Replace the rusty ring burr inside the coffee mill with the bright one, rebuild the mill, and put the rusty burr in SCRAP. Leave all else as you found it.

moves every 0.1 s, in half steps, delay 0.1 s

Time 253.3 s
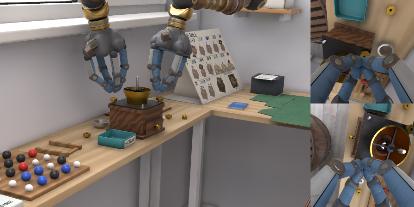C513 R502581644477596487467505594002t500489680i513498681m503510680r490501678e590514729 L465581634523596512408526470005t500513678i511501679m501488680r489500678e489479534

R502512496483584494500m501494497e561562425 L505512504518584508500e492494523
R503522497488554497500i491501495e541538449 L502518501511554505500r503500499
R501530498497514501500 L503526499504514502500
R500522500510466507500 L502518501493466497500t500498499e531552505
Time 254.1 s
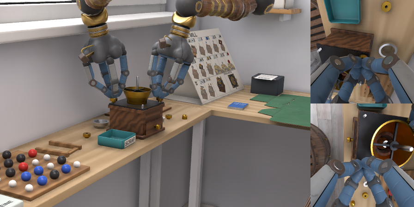C513 R502585644474596488449496586001t500488680i513496681m504508678r492500676e586510732 L465584635523597511417526450002t500510676i510500678m501488679r491499677e494487538

R499514502524408509500t500510494i485502491m498490494r507501496e417422545 L508512497477406487500
R499514502524406509500t500515491i478502487m497483490r514501492e418418535 L510512498477408487500
R498512504525406512500t500517491i476502486m497481489r515501492e418416526 L511512496477408487500r517502490
R498512504525408512500e415414516 L511514496475408486500t500491495i482501489m499521487
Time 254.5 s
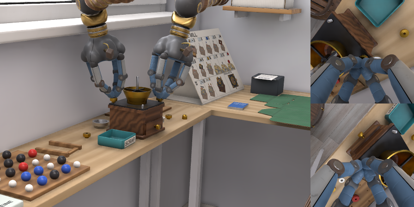C513 R503585643474596488405477522000t500489679i512497680m504509678r493501676e568492741 L465584635523597512481516403001t500509676i510499678m501488680r491498677e497492537

R496512505526408510500i477503486m497480489r516500492e416414505 L510514498475408486500
R495512506526408510500t500516492i476502486e417412494 L510514498475408488500
R493514506525406512500m496479488e416410486 L512514499475406486500t500491495
R493514506525404512500r516499491e417410475 L512512499475404486500m499521488
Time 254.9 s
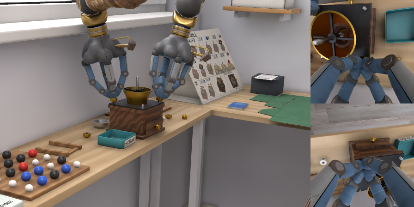C513 R503585643475596488413472460000t500490680i512497681m505509679r493501676e551472741 L465584634523597511542500409002t500510677i510499678m501488679r491498677e501497539

R491514505527402513500t500516491i476503486e417410464 L512512499475404486500
R490514502527402513500r517499491e421412452 L509512500475404486500r516502491
R490514502525404512500m496479488r516499491e426416441 L507512499475402488500
R490514502525404512500t500512494i482503491m496485493r511499495e430418432 L506512496475402488500
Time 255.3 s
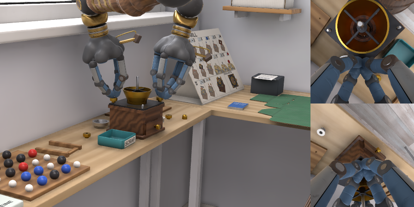C513 R503584644475596488466479408000t500490680i512497681m504509679r493501678e534451732 L465584635523597511591482462002t500510677i511500679m503488680r493498676e505502541

R491514500527404513500t500510496i486503493m496489495r508499497e435428421 L507512494475404488500
R491516500527404513500e439430412 L507512494475404486500
R491516500527404513500t500510495e450442417 L510512493475404486500
R491514500527406513500i485503492r509499495e473472450 L511510494475406486500t500496498i490501495m496513493r506502497
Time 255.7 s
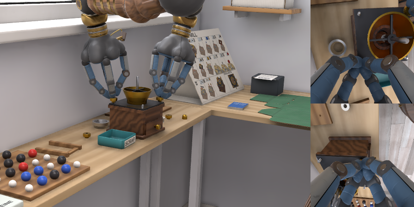C513 R503584644475596487538498408000t500489682i513497682m504508679r491501679e522434716 L464584635523597512590474536003t500510677i511500679m504488680r493498677e510507543

R489506499524422511500t500512493i483503491m496488494r511499494e492498483 L512504497479422488500t500500499i496501498m495507496r500501500
R489492499513458506500t500514492i482504490m496487493r512499493e504504506 L513490500488458492500t500500499
R491484500502502501500t500511494i485503492m496489495r509499495e515516529 L513482501499502497500m495507496
R496488498488548497500i484503492m496488494e533544557 L508486502511548505500
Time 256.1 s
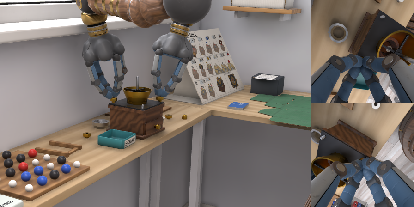C513 R502583644475596488564507424000t500490681i514497683m504509680r492502679e523434718 L465582634524596511573475564007t500512678i511501679m501486680r491498678e513510544

R499492497479580493500t500511494i482503490m496487493r511498494e549570571 L506492501520580509500i496501497
R501494498476592491500t500512493i481503489m496486492r512498493e558580571 L503496499522592510500t500498499
R504496500474592490500t500510495i485503492m496489494r509498495 L503498499524594509500
R504492502473592487500t500511494i484503491m496488493r511498494e567578560 L499492497525592512500
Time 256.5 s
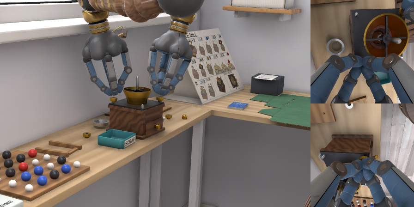C513 R502581644475596488494486401000t500490681i513497682m504508680r491502680e535451734 L466581634524596511597477491006t500513678i511501678m501487680r490499678e508505541

R503486503474592486500r510498494e563568549 L498484495524592515500
R505478504475590482500t500507496i490502494m497494496r505498497 L499474493525592518500
R506472505474590479500r504498497 L497470492525590518500i496500498e480470471
R506468507477590478500 L497468492524590520500e479466470
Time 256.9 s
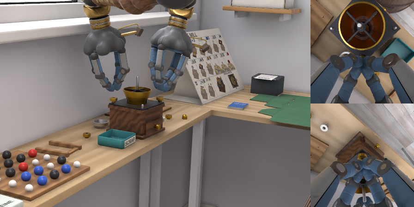C513 R503577645480597485436476427000t500489681i513497682m504509680r490502679e550465744 L465577633519597514574495433006t500513678i511501678m501487680r490499678e505499534

R504472506480590477500i489502494m498493496r505497497 L499470493521592521500e478466472
R503480503481592478500 L498478495519592520500e477468478
R503488503485576484500i489501494 L499486497515578516500m499506497e479472488
R502496501493540492500 L501494498507542508500e488484497
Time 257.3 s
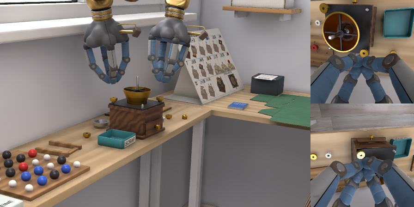C513 R503572646485597483402483486000t500489681i513497682m504509680r490501679e562478747 L464572632515597517516514402006t500513678i512501679m501487680r490499678e500492527

Rr505497497 Lr502500498
R503500499t500506496m499494496
Ri490501495
Rr504497497
hold
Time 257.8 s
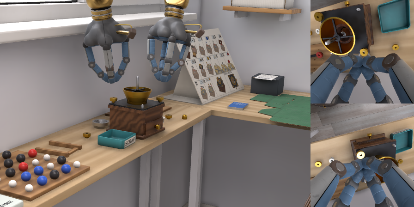C513 R503572646486597483402484491000t500489680i513497682m503509679r490501678e562479747 L464572632515597517511515402006t500513678i512501679m501488680r490499678e500492527

Rm498494497
hold
Ri491502495r504497498
hold
R503502499496516498500 L503500499504514502500
R501506498492552494500m498495497e532546488 L504506502507552508500
R501510498489582490500t500506497 L503510503510584511500
R502518496486592491500r504497498e559584468 L505516504513592510500
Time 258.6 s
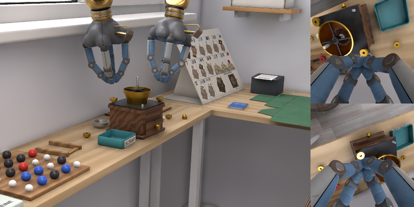C513 R503573646484597483402488518000t500489680i513497681m503509679r490501678e569489744 L464573632516597516483519403006t500513678i512501679m501488680r490499678e497489528

R501524494487592494500i492502495e561586460 L506522505514590509500
R499524493487590494500t500505496e563584450 L506522505513588506500
R499524493486588496500r503497498e565580444 L506522505513588506500
R499522493486586498500e566576438 L504522506515588507500
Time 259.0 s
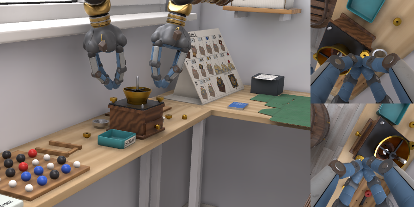C513 R502579644479597486445500583001t500489680i514497681m503509679r490501678e584507734 L465578634521597513419525446006t500513678i512501679m501488680r490500678e493484533

R501518494484586497500r503497498e567574432 L506518505517586506500
R500514496481588493500m497496497e566568425 L505512503519586507500
R501516498485570495500e552550436 L504514502516572508500
R503526499494534499500r503497498e528524464 L502522501509536504500
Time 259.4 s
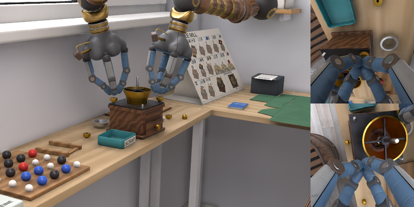C513 R501583644475596488504514599001t500489679i513497681m503509678r490501678e598521720 L466582634524596511403523507006t500513678i512501679m501488680r490500678e490482536

R503528499503492503500e494498504 L502524501498490499500
R500516500515446507500i493501496e457466544 L504516502485446493500t500498499i494501497m499508495r505500497
R500516500523416508500t500505497e433446564 L504516500478418490500t500494497i487501493m499515491r512501494
R498514499524408509500r501499500e424434564 L504516500476408489500t500490495i482501490m499520488r517501490
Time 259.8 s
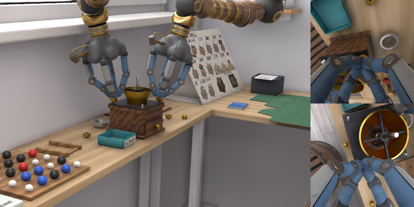C513 R502584644474596488481507598001t500488679i513497680m503509677r491499676e592515727 L465584635524597511405525484003t500511677i511500678m501488679r490499677e491484538

R497514501524408509500t500505497i494501497m496497499e420430558 L505514498476408489500
R497514501524408511500t500508496i489502494m496494497r504500498e420424549 L507512499476408489500
R499512502525408512500t500513493i482502490m497487493r511500495e420420540 L507512499476406489500m499520488
R498512504526408510500t500517491i477503487m497482490r516501492e416418529 L510512498477408487500m499521488
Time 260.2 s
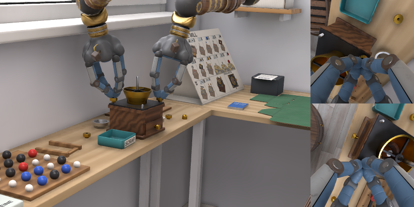C513 R502585643474596488423487563001t500488679i513497680m503509677r492499675e575499738 L465584635523597511441523423002t500509676i510499678m501488679r491498677e494488538

R497512505526408510500m497481490e416416520 L511512496477408487500t500491496r517502491
R497512505526406510500t500517492i477503487e417414512 L510514498476408489500
R495512506525406512500m497480489r516500492e418412502 L510514498475408486500i482501489
R495512506525408512500i476503486e418412491 L510514498475408486500
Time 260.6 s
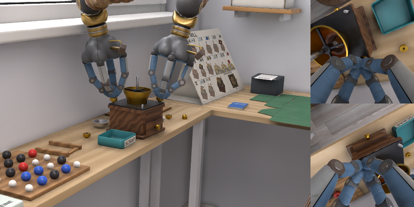C513 R503585643474596488405473486000t500490680i512497681m503509679r493500676e557480741 L465584634523597511516507402002t500509677i510499678m501488680r492498677e497492538

R492514507525408512500t500517491e419412480 L509514500477408487500
R490514507525408512500e419412469 L509514500476406489500
R489514504525406512500m496479487r517499491e422414459 L509514500475406488500
R489512504527404513500i475502486m496478487r517499491e425418448 L507512499475404486500
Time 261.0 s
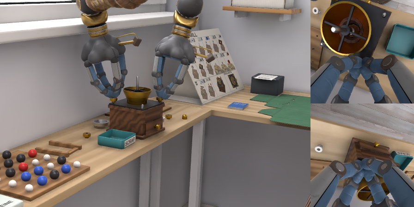C513 R504585643474596488434473430000t500490680i512498681m504509679r493501677e540459736 L465584635523597511570491429002t500510677i510499679m502488680r493498677e501497539

R490514502527404513500t500516491i476502486m496480488r516499491e427418438 L506512496475402486500
R489514499527404513500t500513494i481502490m496484492r513499494e431422426 L505512494475404488500
R489514499528404511500t500510495i486502492m497489495r508499496e435424417 L506514492475404488500
R491516500528404511500e442432411 L508514493475404488500m497522487
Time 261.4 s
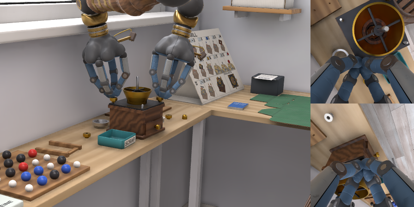C513 R503584644474596488500487401000t500490681i512498682m503509680r492501679e526440722 L465584635523597511597477497003t500510678i511500679m503488680r493498677e506503541

R491514500527406513500e459456426 L510512493475404486500t500490494
R491512500527408513500i485503492m497489495e481486460 L511508496475408486500t500492495i484500491m496519489r512502493
R491502500518436508500r510500495e498502495 L512498499483436490500t500499499i494500497m496510495r502501499
R491488500507474503500t500513493i483503491m497488494r511500494e508504517 L513486501t500500499i496500498m496507496r501501499
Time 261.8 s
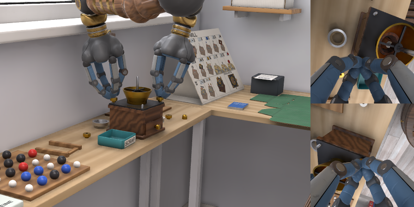C513 R503584644475596488566507425000t500489681i513497682m504509680r491501679e521433715 L465584634524596511572475565004t500511678i511500679m503487680r492498678e510507543

R492484498496522500500t500511494i485503492m496489494r509499495e523528541 L510484502504522502500t500500499
R499490497483566494500i484502492m497488494r510499495e540556565 L506490501515564507500r502500498
R501492498477586492500t500511494i482502490m497487493r511499494 L504494500523586508500
R501496498476592491500i484502492m497488494r510499495 L504496500524594509500
